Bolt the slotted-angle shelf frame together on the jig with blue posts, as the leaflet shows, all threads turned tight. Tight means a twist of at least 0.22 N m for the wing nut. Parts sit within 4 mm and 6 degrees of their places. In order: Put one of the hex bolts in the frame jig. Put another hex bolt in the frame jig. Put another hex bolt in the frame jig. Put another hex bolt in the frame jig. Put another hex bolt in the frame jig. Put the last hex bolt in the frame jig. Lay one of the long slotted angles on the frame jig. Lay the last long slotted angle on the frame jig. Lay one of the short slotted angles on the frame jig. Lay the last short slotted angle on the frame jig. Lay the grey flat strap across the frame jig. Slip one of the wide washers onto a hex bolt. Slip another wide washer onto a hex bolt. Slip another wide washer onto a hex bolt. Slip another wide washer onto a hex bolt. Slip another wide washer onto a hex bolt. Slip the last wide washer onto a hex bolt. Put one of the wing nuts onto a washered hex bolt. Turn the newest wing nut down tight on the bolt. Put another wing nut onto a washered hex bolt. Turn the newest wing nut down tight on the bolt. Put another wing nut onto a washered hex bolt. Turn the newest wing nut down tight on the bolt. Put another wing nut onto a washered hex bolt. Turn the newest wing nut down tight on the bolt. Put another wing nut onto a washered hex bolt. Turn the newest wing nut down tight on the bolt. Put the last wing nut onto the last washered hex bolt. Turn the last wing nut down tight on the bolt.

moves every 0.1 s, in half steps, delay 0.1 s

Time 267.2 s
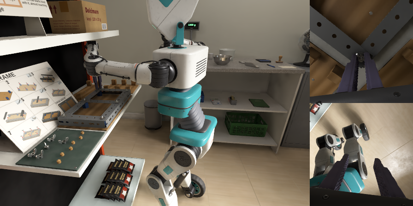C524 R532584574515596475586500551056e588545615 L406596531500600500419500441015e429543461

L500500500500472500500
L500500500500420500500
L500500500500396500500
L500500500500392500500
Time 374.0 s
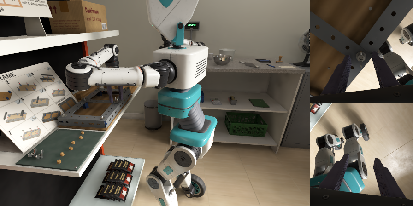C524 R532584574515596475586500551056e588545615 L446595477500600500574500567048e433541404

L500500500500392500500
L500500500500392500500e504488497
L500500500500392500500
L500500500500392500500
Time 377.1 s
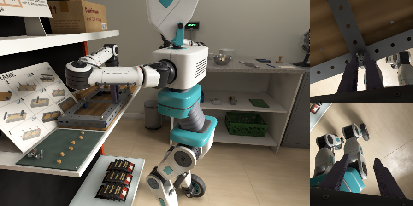C524 R532584575515596475586500551056e588545615 L446595477500600500545500589015e434540403

L503502499498610499500
L503502499498610499500e498502504
L504502497499610497500
L504502497499610497500
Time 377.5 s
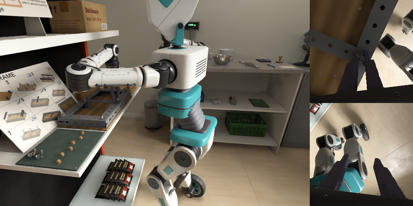C524 R532584574515596475586500551056e588545615 L446596477499600500596500528015e433542404

L502502496500608500500
L502500496500610500500
L502500496498610499500
L501502498498610499500e497504505
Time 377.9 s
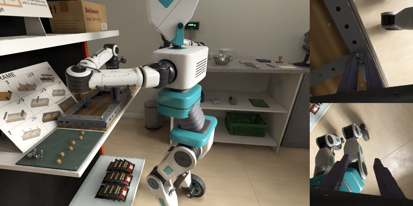C524 R532584575515596475586500550056e588545615 L446596477500600501586501450015e433544404

L501502498500610500500
L501502498500610500500
L501502498500608500500
L501502498500608500500e499506502
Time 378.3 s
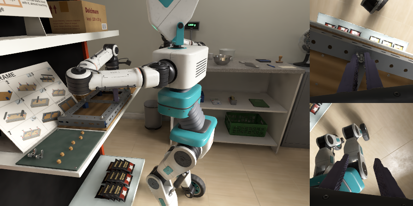C524 R532584574515596475586500551056e588545615 L446596477500600501522500402015e432546405

L501502498500608500500
L501502498500608500500
L501502498500608500500
L500502500500608500500e499504502
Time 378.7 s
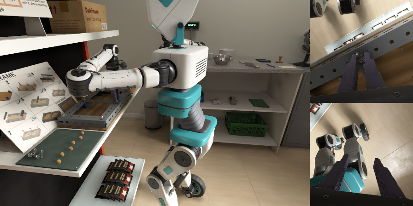C524 R532584574515596475586500551056e588545614 L446596477500600500445500417015e432547405

L500502500500608500500
L500500500500604500533
L500500500500576500500
L500500500500534500500
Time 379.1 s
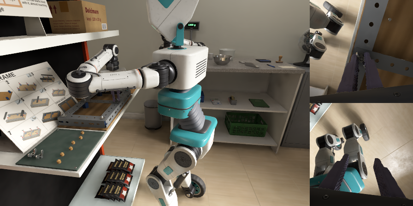C524 R532584574515596475586500551056e588546615 L446596477500600500402500482015e432549406

L500500500500472500500
L500500500500420500500
L500500500500396500500e503488495
L500500500500392500500
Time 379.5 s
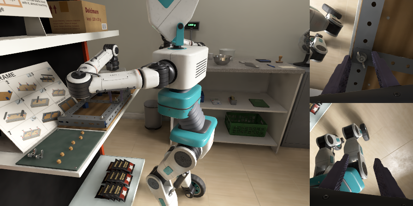C524 R532584574515596475586500551056e588546615 L446596477500600500405500469048e432549406

L500500500500392500500
L500500500500392500500
L500500500500392500500e503490495
L500500500498392499500
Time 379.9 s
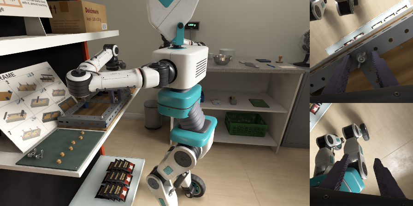C524 R532584574515596475586500551056e588545615 L446596477500600500457500410048e432547405

L500500500498390499500
L500500500500392500500
L500500500500392500500e504486497
L500500500500392500500
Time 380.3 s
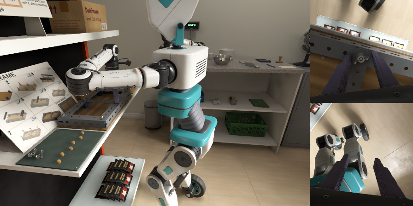C524 R532584575515596475586500550056e588545615 L446596477500600500537500407048e432546405

L500500500498392499500
L500500500498392499500
L500500500500392500500
L500500500500392500500
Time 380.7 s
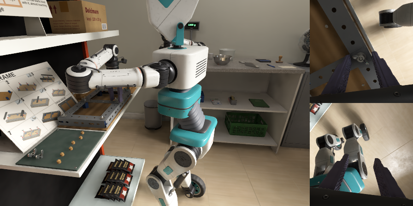C524 R532584574515596475586500551056e588545615 L446596477500600500593500463048e433544404

L500500500498392499500e501490498
L500500500498392499500
L500500500500392500500
L500500500500392500500
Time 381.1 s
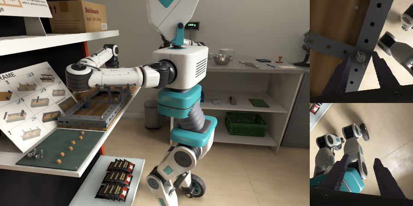C524 R532584574515596475586500551056e588545615 L446596477500600500591500542048e433542404

L500500500500392500500e504486497
L500500500500392500500
L500500500500392500500
L500500500498392499500
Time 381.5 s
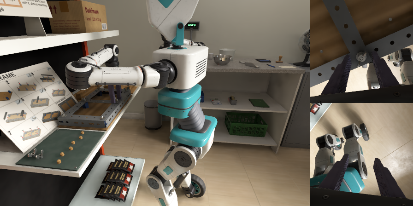C524 R532584574515596475586500551056e588545615 L446596477500600500532500595048e434540403

L500500500499392497500
L500500500500392500500e504488497
L500500500500392500500
L500500500500398500460
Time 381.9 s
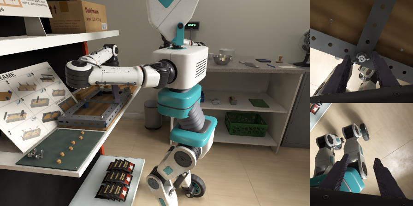C524 R532584574515596475586500551056e588545615 L446596477500600500453500588048e434538403

L500500500500424500460
L500500500500458500460
L500500500500482500500
L500500500500494500465
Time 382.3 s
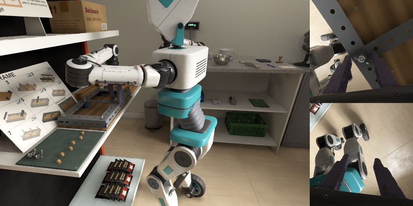C524 R532584574515596475586500551056e588545615 L446596477500600500413500549035e434537403

hold
L503500499500502500500
hold
hold
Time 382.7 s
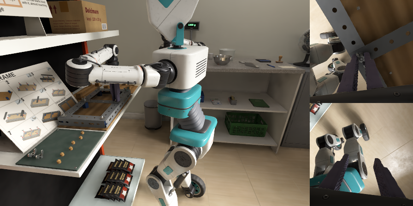C524 R532584574515596475586500551056e588545615 L446596477500600500412500547015e434537403

L500500500500546500500
L500500500500590500500
L503500499500608500500e499504502
L503500499498608499500
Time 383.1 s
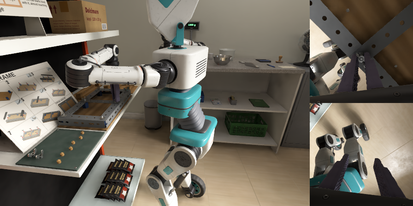C524 R532584574515596475586500551056e588545615 L446596477500600500432500573015e434539403

L503500499498608499500
L503500499499608497500
L503500499501608498500e500504500
L503500499500608500500
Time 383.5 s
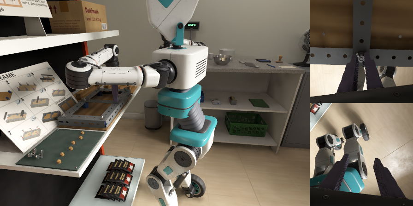C524 R532584575515596475586500551056e588545615 L446596477500600500506500600015e433540404

L503500499500610500500
L503500499498610499500
L501500498498608499500
L501500498501608498500e501504503
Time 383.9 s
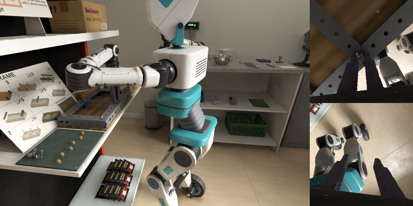C524 R532584574515596475586500551056e588545615 L446596477500600500577500564015e433542404

L501500498501608498500
L501500498500608500500
L501500498499608502500
L501500498500610500500e499504502
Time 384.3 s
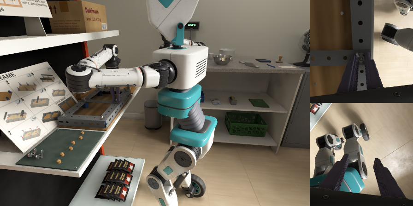C524 R532584575515596475586500550056e588545615 L446596477500600501599500488015e433543404

L501500498500610500500
L501500498500608500500
L501500498500608500500
L501500498500608500500
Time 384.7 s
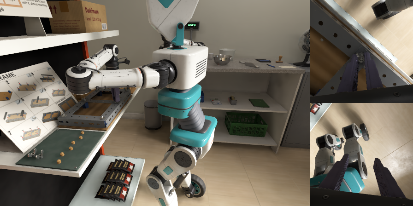C524 R532584575515596475586500551056e588546615 L446596477500600500559500419015e433545404

L501500498500608500500e499502502
L501500498500608500500
L501500498500608500500
L501500498500608500500
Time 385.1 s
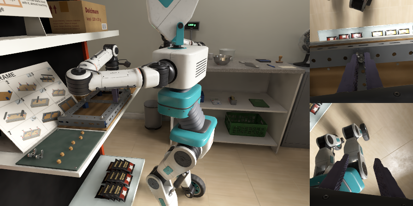C524 R532584574515596475586500551056e588545615 L446596477500600500482500402015e432546405

L501500498500610500500
L501500498500610500500e500500500
L501500498500608500500
L500500500500602500533
